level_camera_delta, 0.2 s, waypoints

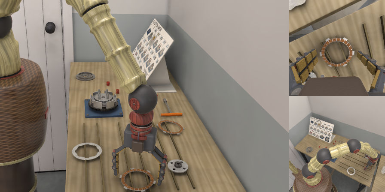R 21 705 857, 0 100 1, -98 0 18, 126. Base. Camera 1544, 3 44 90, 100 -6 0

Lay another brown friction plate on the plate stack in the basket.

R500506500499500500500 B500500500
